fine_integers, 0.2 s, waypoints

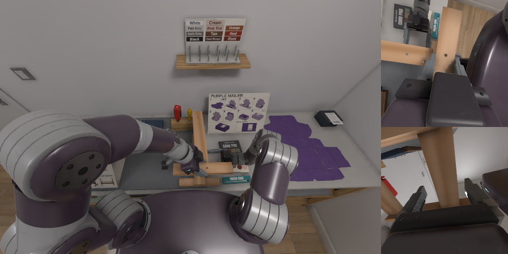R 360 -115 155, -1 100 0, -100 -1 7, 94. L 236 -56 354, -4 -53 -85, -100 -1 5, 44. Base. Head -1 53. Camera 16 -3 923, 60 -1 -80, -2 -100 0
35973,-11486,15543,-11821,12526,12647,9375,23647,-5627,35415,19074,-18683,4882,4447,0,0,0,-223,9246

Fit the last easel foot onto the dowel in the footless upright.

36007,-9986,15543,-11774,12506,12624,9375,23572,-5614,35508,19039,-18766,4840,3448,7,40,-4,-218,9245
